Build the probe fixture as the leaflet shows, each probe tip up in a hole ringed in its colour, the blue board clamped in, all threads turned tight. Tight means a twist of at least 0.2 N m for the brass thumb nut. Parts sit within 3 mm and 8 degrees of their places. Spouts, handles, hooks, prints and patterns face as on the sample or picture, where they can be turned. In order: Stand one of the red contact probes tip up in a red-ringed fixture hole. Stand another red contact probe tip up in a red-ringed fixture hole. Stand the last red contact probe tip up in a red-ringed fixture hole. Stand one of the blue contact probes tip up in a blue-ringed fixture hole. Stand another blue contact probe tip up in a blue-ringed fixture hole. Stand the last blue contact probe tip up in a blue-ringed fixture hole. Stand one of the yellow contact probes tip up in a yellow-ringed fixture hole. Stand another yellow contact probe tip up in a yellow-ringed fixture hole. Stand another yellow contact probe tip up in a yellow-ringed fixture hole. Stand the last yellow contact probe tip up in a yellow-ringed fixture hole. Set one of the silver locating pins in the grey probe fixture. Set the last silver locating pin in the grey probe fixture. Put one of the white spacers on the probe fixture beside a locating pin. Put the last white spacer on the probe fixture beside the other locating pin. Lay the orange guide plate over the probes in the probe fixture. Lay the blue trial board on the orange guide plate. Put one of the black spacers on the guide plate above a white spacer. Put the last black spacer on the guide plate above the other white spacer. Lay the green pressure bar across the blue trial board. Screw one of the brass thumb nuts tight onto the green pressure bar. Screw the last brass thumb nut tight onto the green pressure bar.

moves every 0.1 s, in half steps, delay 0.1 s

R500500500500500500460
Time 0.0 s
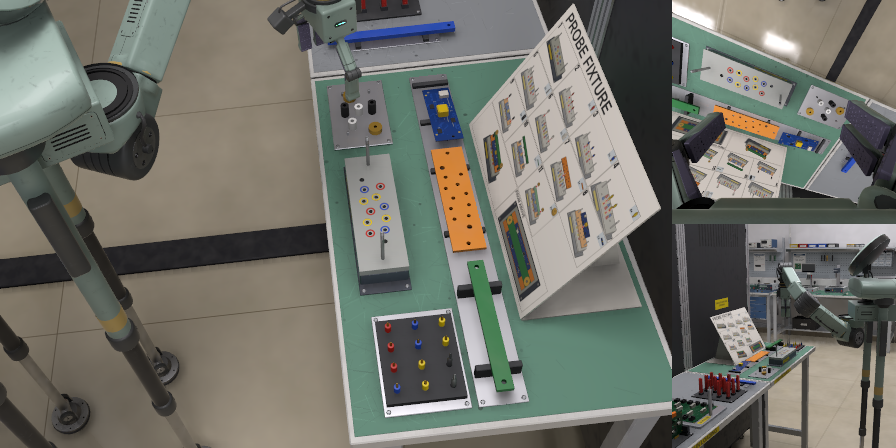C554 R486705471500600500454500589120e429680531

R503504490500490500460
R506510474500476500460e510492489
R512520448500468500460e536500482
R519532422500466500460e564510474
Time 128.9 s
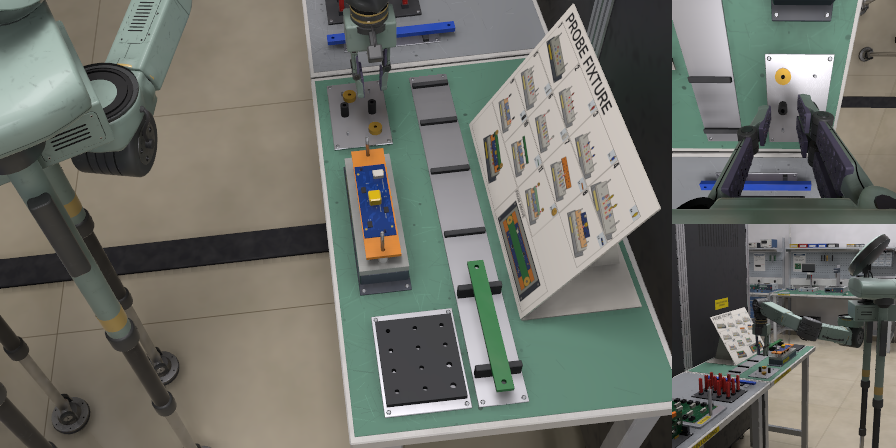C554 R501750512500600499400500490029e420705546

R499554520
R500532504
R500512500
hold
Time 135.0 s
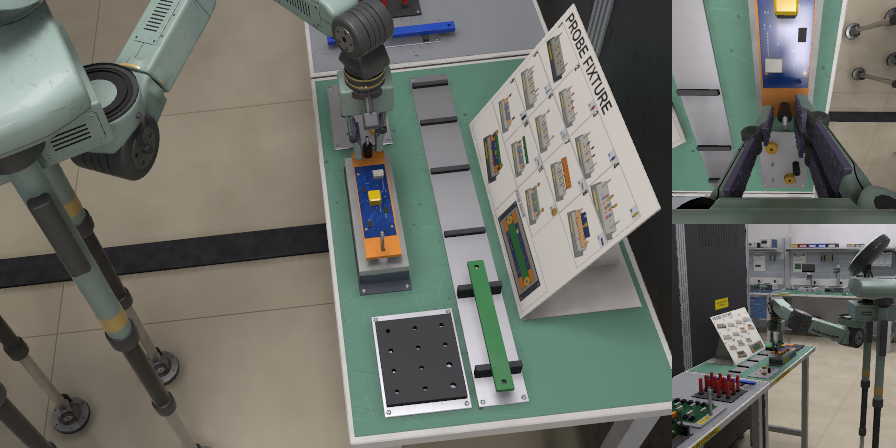C554 R499750475500600500400500490023e435698538

R499448502
R499422506
R492428530502500501505
R481460564
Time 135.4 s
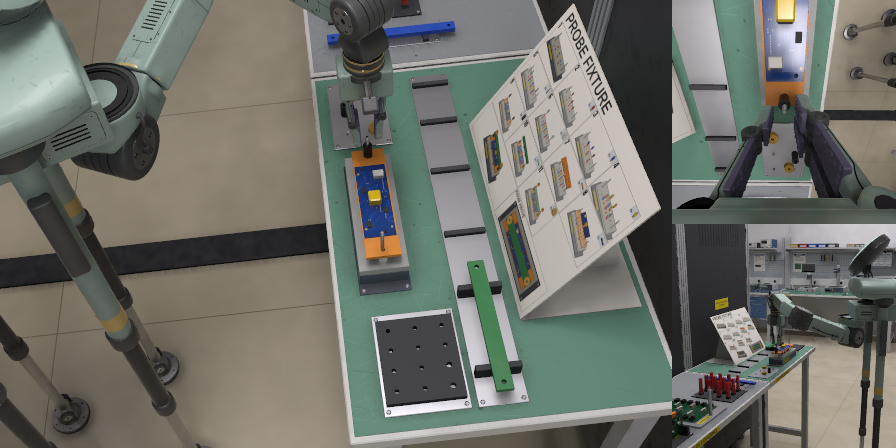C554 R499739475500600500400500490023e434694537

R476502589500500500500
R475540595
R477562591
R478572585
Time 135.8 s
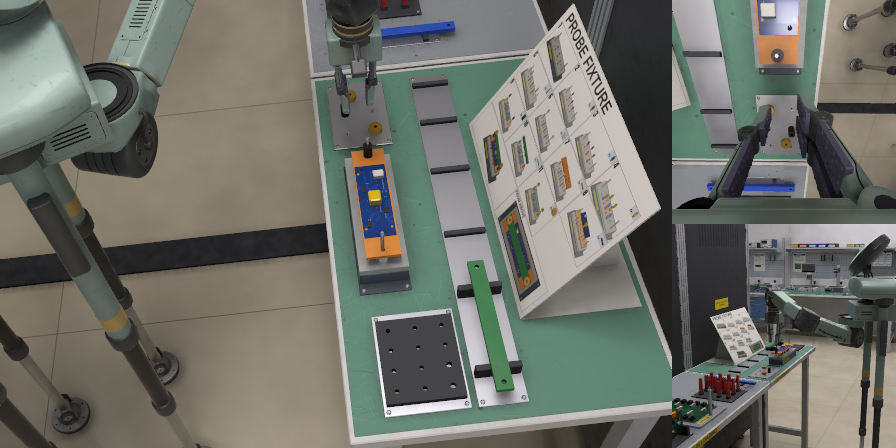C554 R494738492500600500400500490028e423698543

R478572581
R480572577
R482564563
R489548539
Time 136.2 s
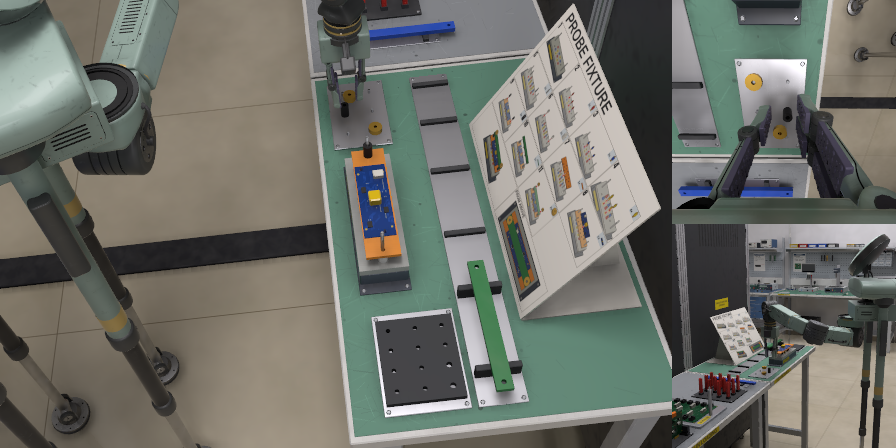C554 R490753510500600500400500491028e410709549

R495528520
R498512508
hold
hold
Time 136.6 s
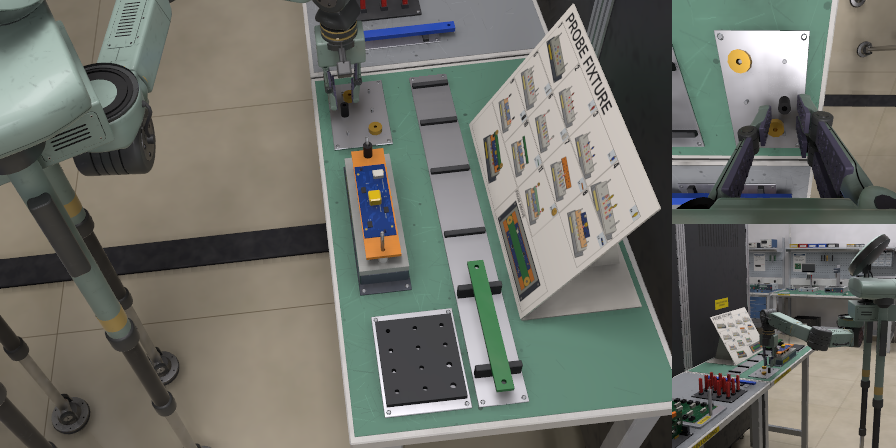C554 R488761515500600500400500491028e406713550

R500508500
R500518500
R500522500
R500522500
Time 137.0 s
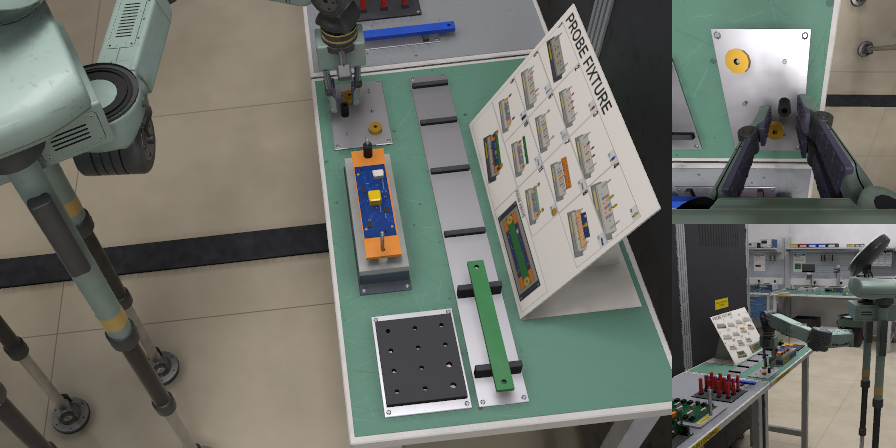C554 R488763515500600500400500491028e406714550

R500516500
R500510500500500500472
hold
R500502500
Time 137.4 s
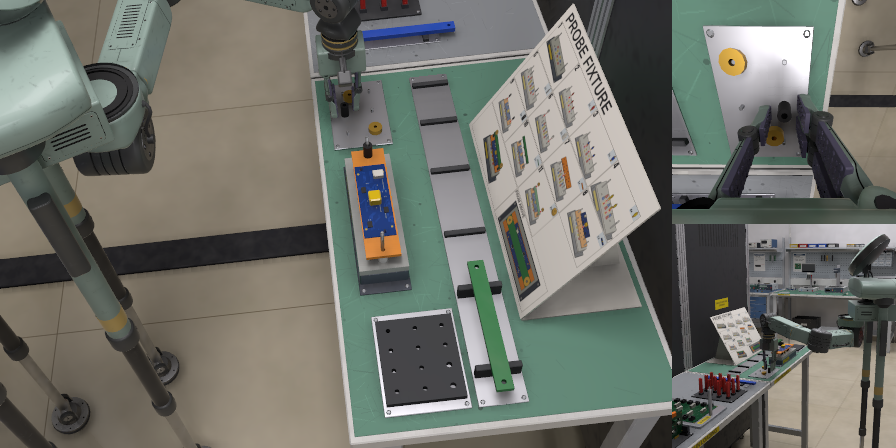C554 R488766515500600500400500491027e406716551

hold
hold
hold
hold
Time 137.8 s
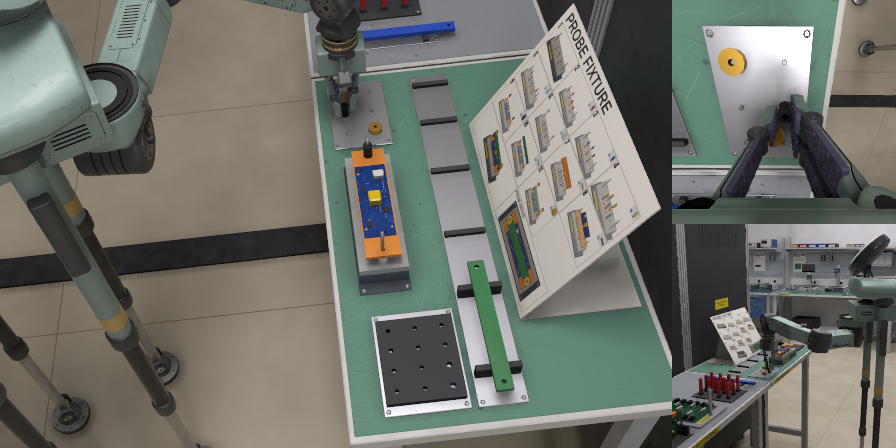C554 R488766515500600500400500491014e406716551

hold
R500488500
R501472498
R501448494
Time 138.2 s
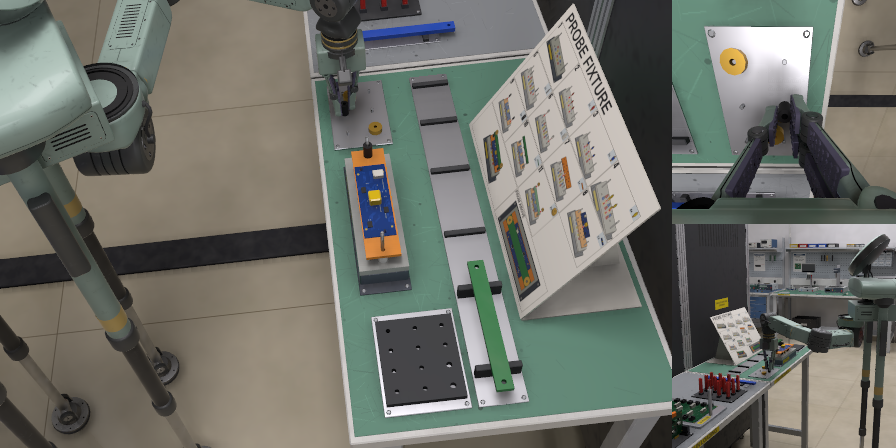C554 R488764515500600500400500491013e406715551

R502426487e506442487
R504412469e512418479
R510410449e525424477
R513424428e541442476
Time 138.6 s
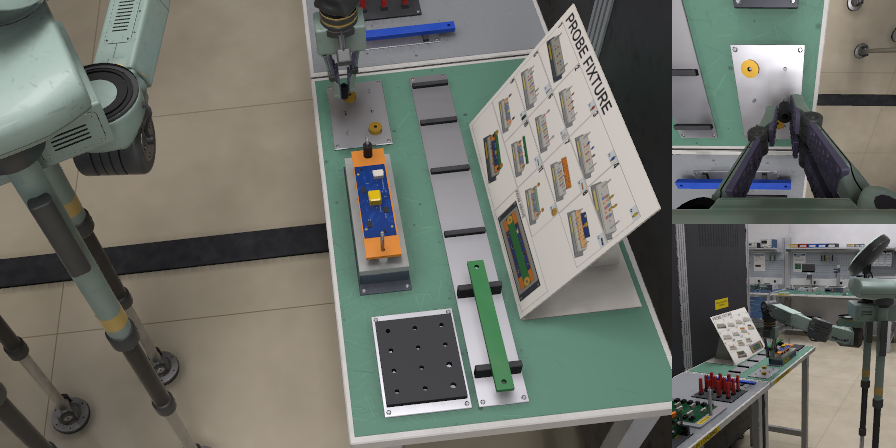C554 R489748510500600500400500490013e407704548

R516440414e554458476
R517456403e565474477
R517468399e569478474
R519480394e571472466
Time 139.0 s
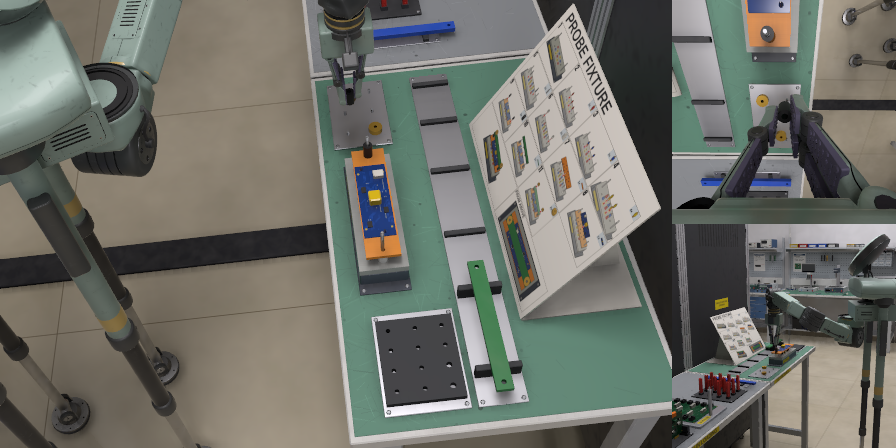C554 R492736491500600501400500491013e418694543

R519488394
R520494392e576484460
R519498394e581498458
R519502394e591516456
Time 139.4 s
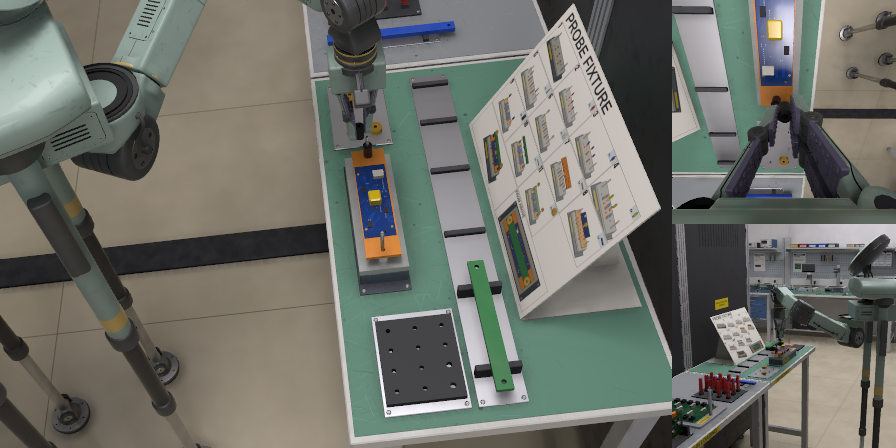C554 R496733468500600501400500491013e434688534

R518502391e588512448
R518504391
R518504395
R519504398e574512432
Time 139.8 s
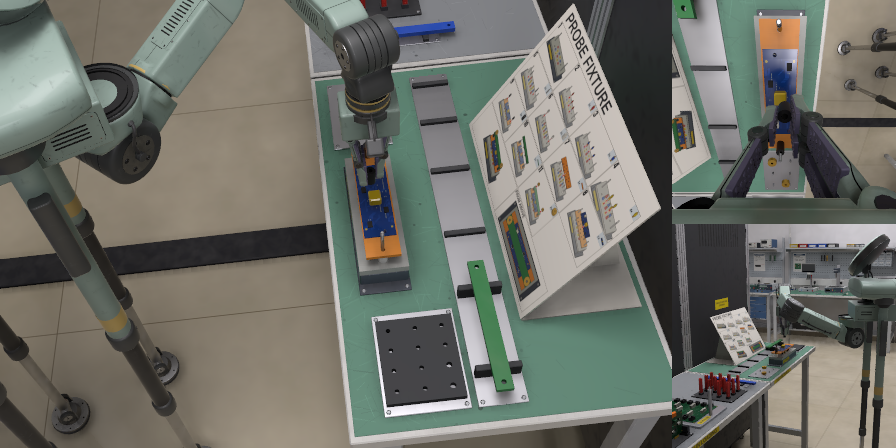C554 R500734445500600501400500490013e452689522

R518508402e572522431
R513514428
R508512457
R504506479
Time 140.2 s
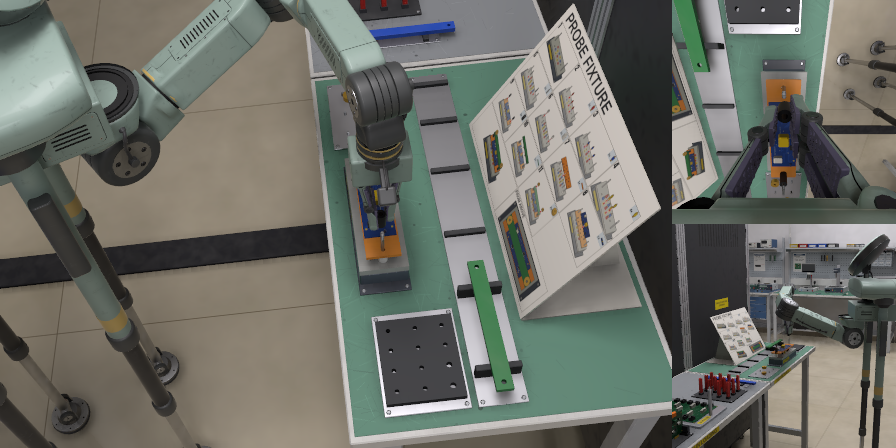C554 R503736426500600501400500490013e466691508

hold
hold
hold
R500506500
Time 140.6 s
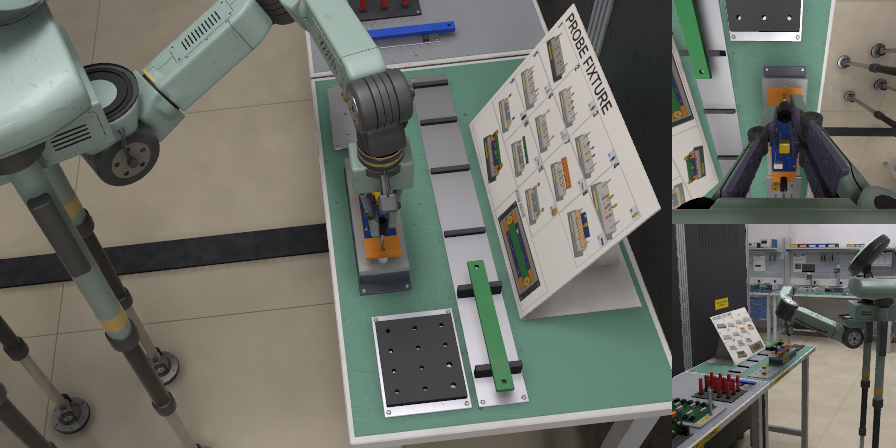C554 R503736425500600500400500490013e467691506

R500514500
R500522500
R500524500
R500522500
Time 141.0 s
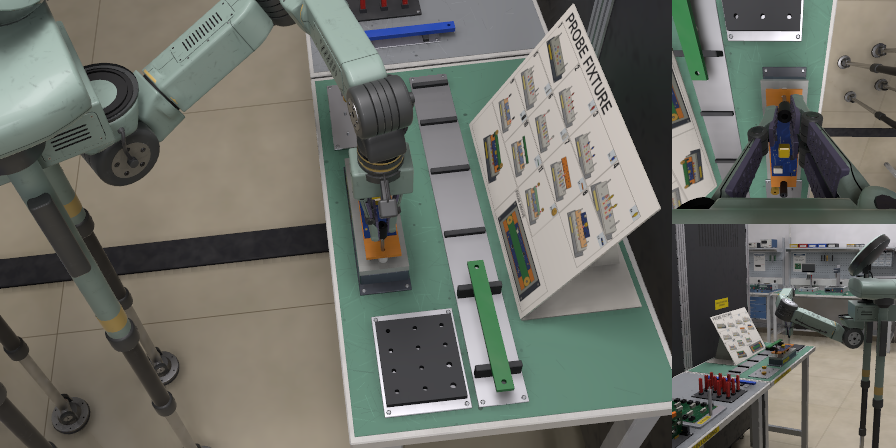C554 R503740425500600500400500491013e467692506

R500516500
R500508500
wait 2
R500502500
R501500498
hold
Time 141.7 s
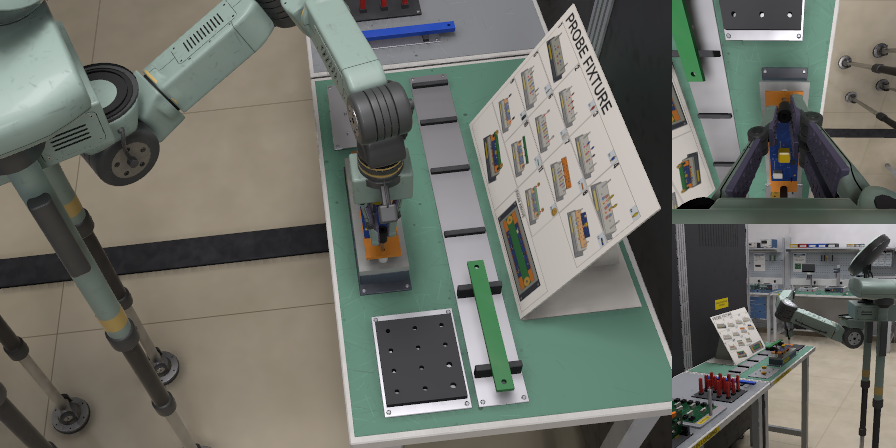C554 R503742425500600500400500491013e468693507

R501502498
hold
R500502500
R501502503
hold
R500504500
R501504498
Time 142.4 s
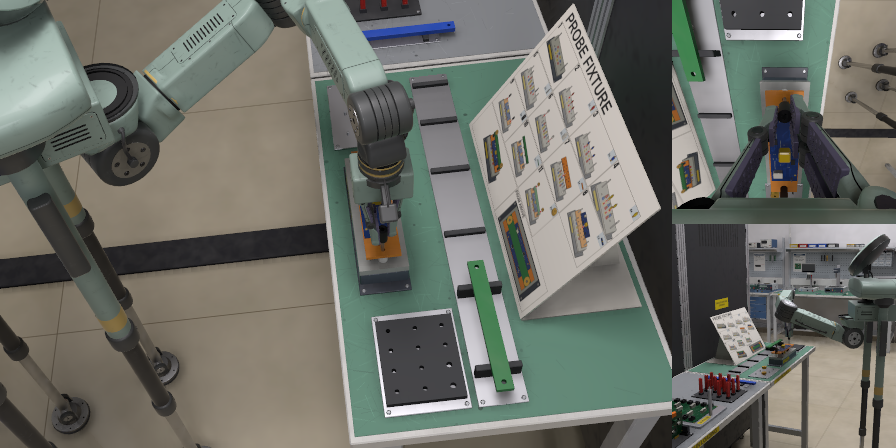C554 R504742425500600500400500491013e468693507

hold
R500500500
hold
hold
R500510500
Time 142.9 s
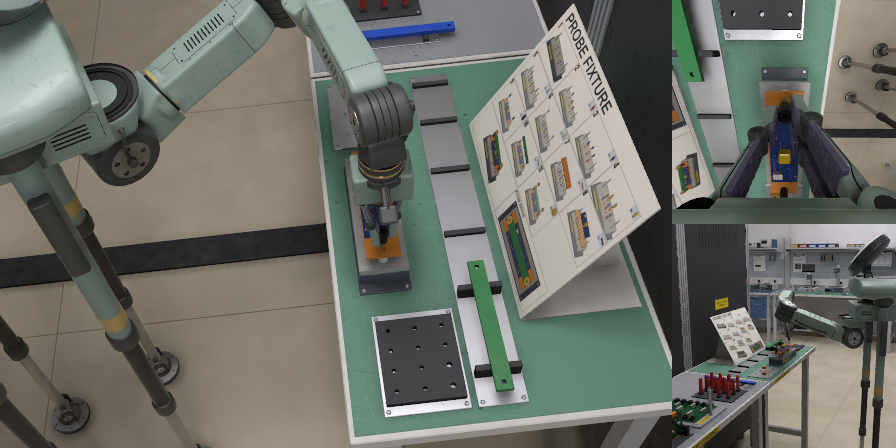C554 R503743425500600500400500491013e468694507

R500520500
R500528500
R500528500
R500522500
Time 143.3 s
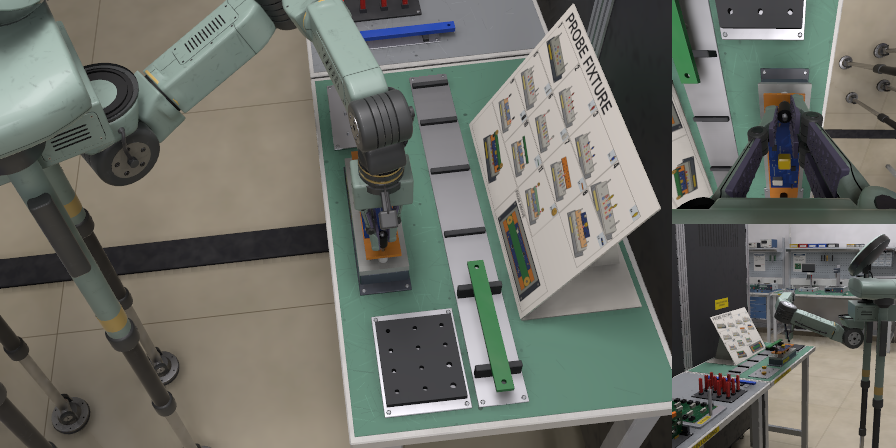C554 R503746425500600500400500490013e468695507

R500512500
R500506500
hold
hold
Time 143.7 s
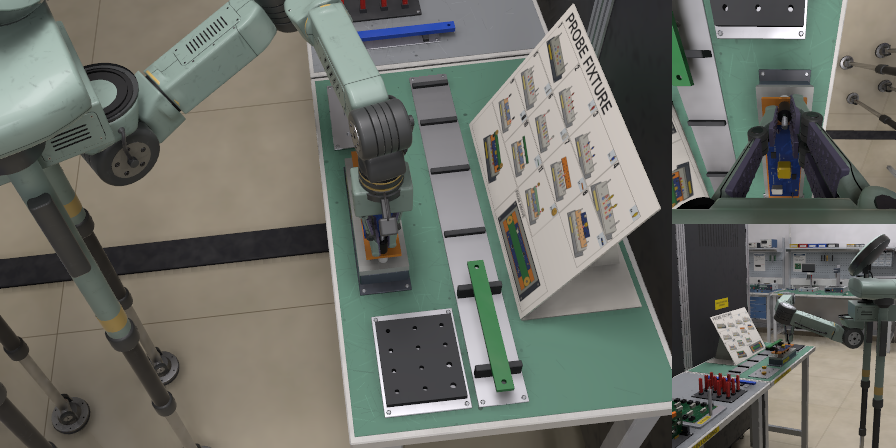C554 R503750425500600500400500491013e469696508

R500500500500500500510
hold
hold
hold
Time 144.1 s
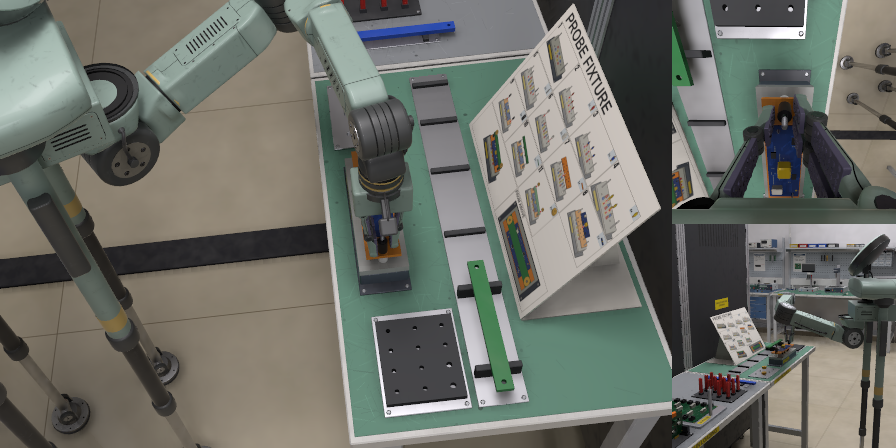C554 R503750425500600500400500491023e469697508

R500492500
R500478500
R503456499
R504430496
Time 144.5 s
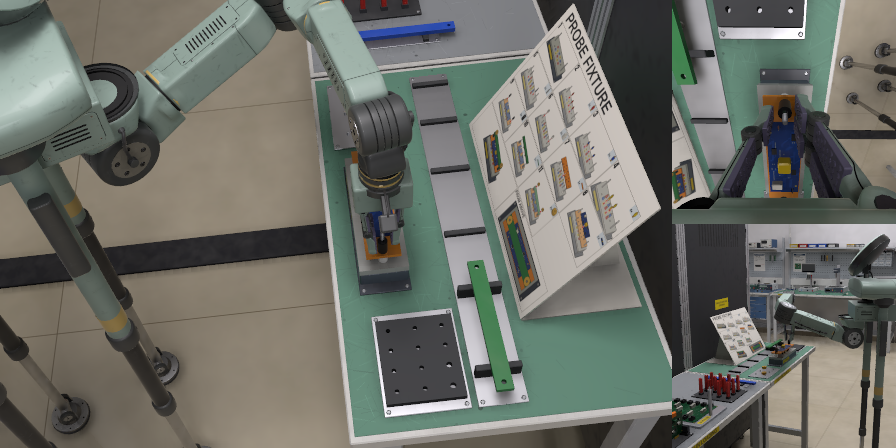C554 R503746425500600500400500490023e468696508

R521430479500500500523
R548452457
R568486440
R576516433
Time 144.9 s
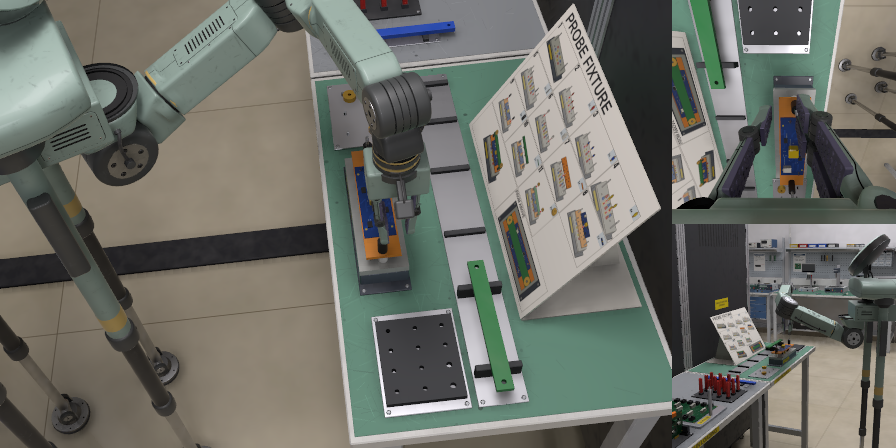C554 R511734419500600500400500490031e470690500

R575536434
R574546436
R571550437
R571554437
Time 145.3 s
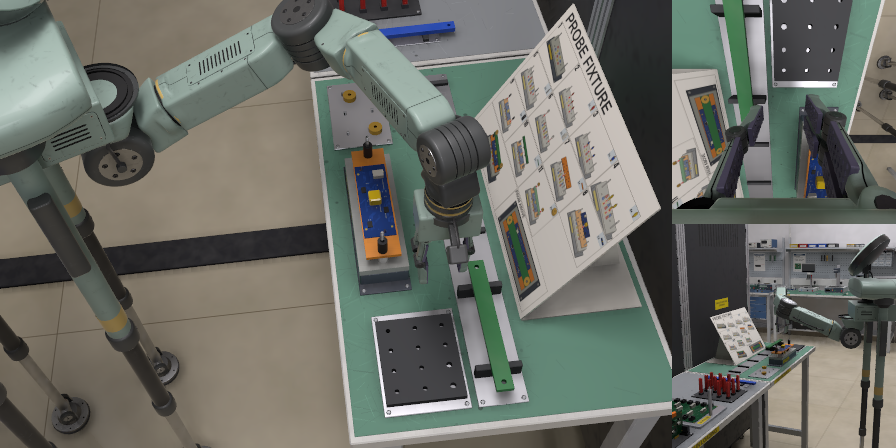C554 R526741405499600500400499490046e479694482

R569554438
R567556442
R554550453
R535540470
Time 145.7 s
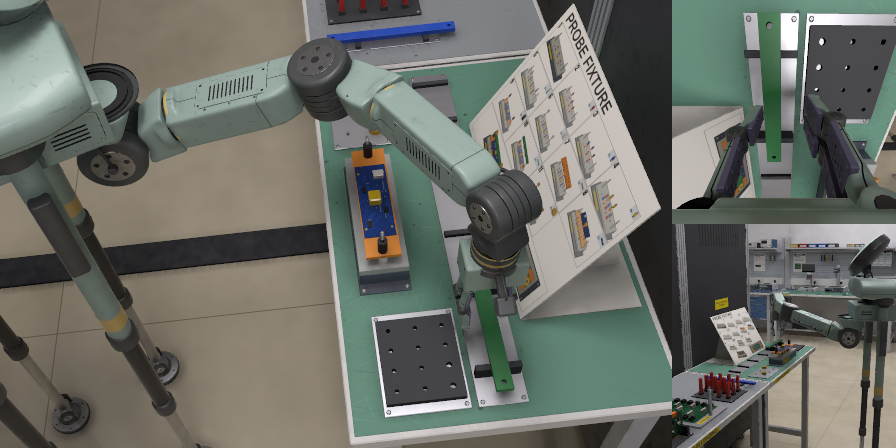C554 R540752392499600500400499490046e484702464

R516524486
R507512495
hold
hold
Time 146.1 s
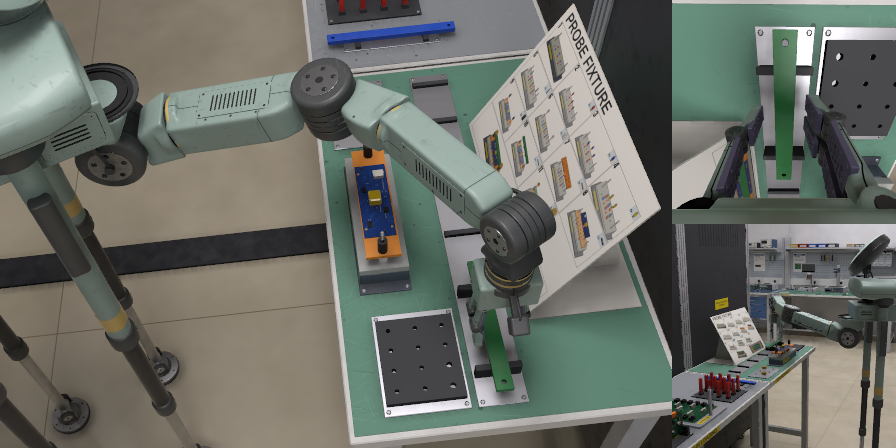C554 R544757389500600500400500490046e485706457

hold
R500506500
R500514500
R500524500
R500530500
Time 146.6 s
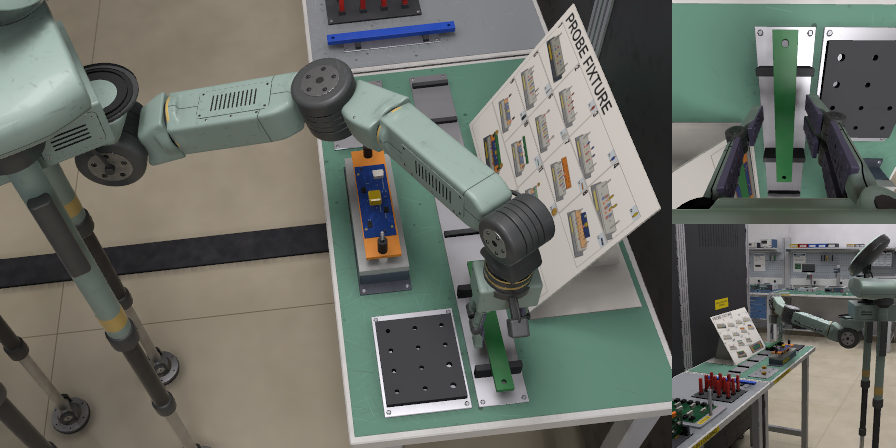C554 R544758389500600500400500491046e485707457

R500526500
R500518500
R500510500
R500506500500500500460
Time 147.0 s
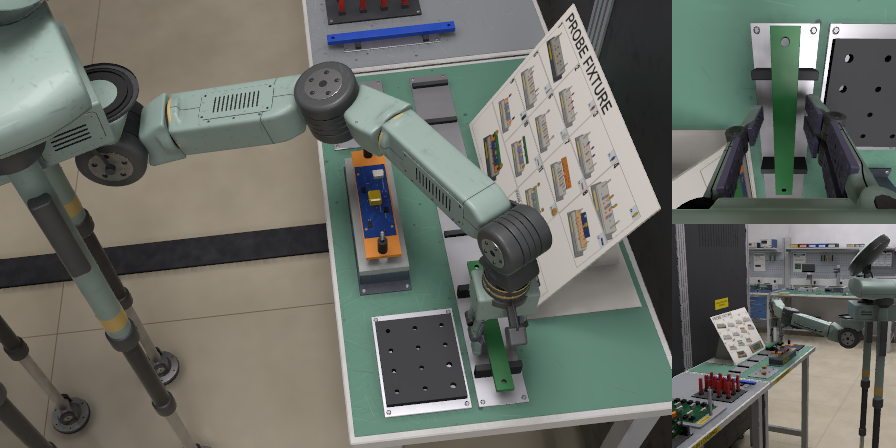C554 R544763389500600500400500490046e486709458

R500504500500500500460
R500502500500500500460
hold
hold
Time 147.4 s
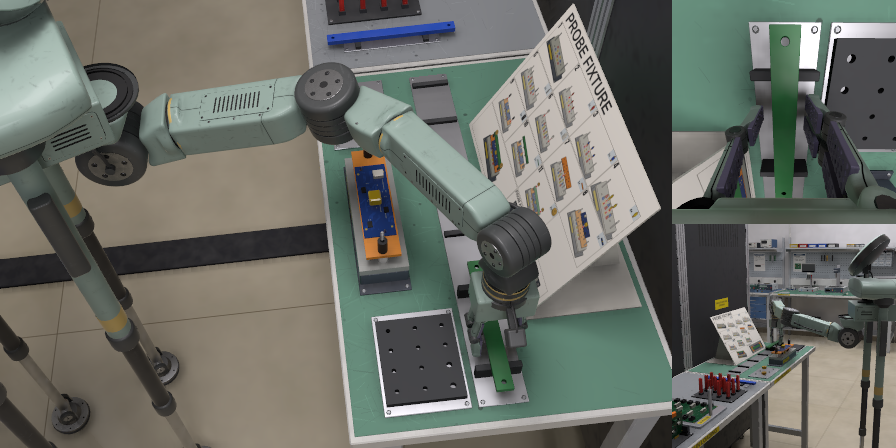C554 R544764389500600500400500490046e486709458

hold
R500500500500500500460
R500500500500500500461
hold
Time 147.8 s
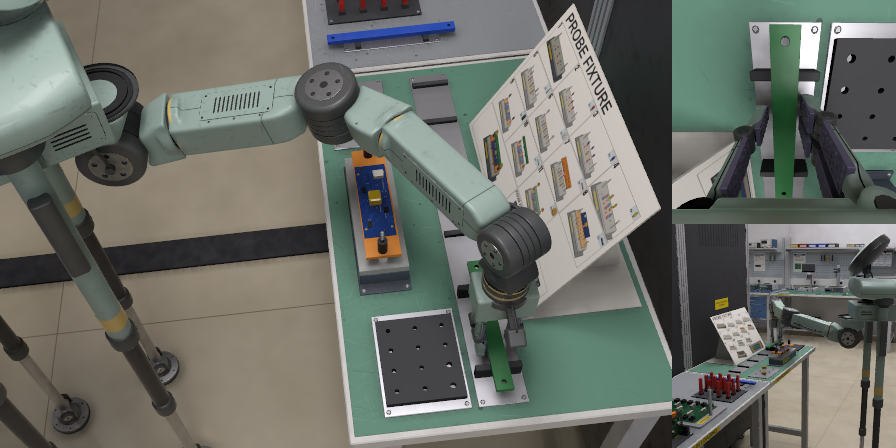C554 R544764389500600500400500490030e486709458

hold
R500488500
R499474502
R494454508
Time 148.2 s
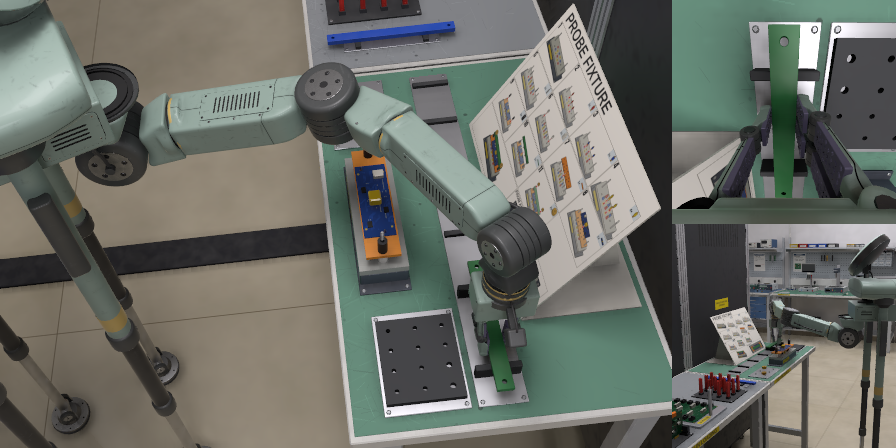C554 R544764389500600500400500490025e486709458

R487440518
R471432537
R455436556
R445448571
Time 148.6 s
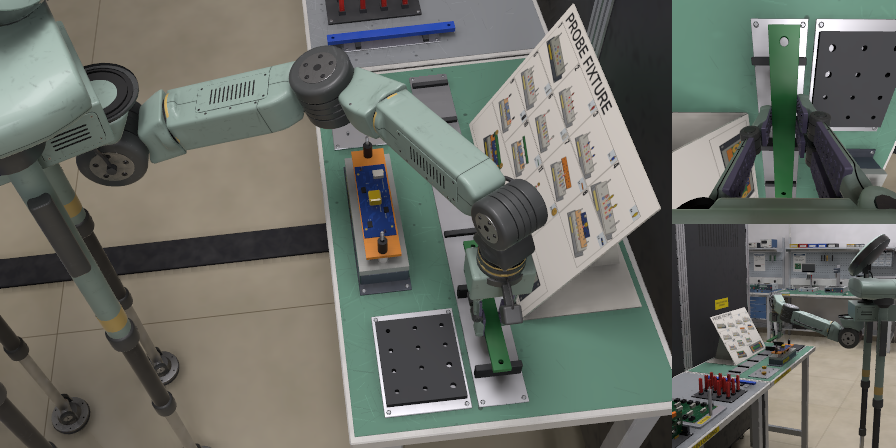C554 R540752393501600500400501491025e484703463

R440460575
R439470579
R435474582
R435480582
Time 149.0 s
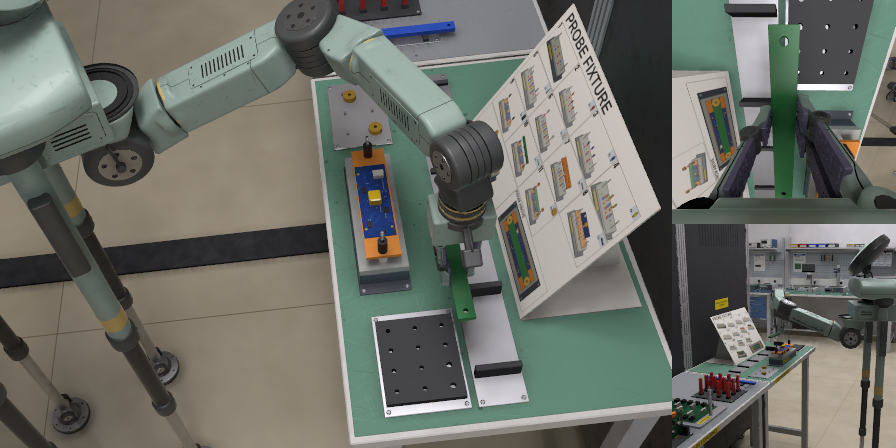C554 R528742409501600500400501491025e479696484

R436484580
R435486582
R434490583
R437496582
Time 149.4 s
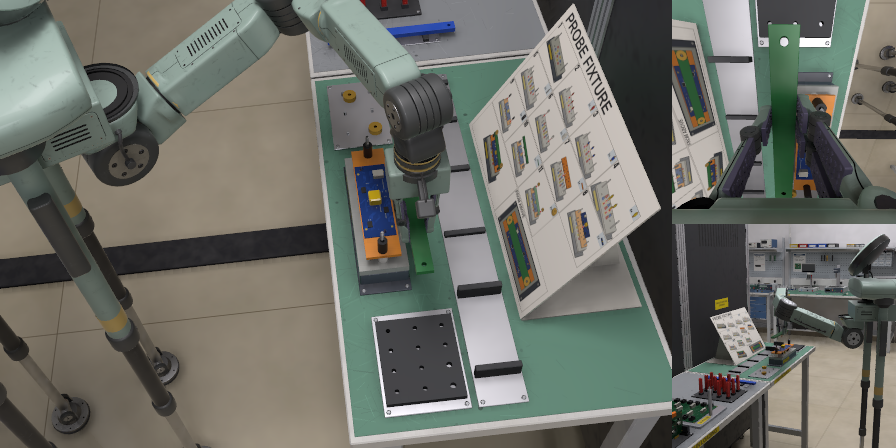C554 R514739426501600500400501490025e469692504

R444504573
R459512551
R477518529
R489514513
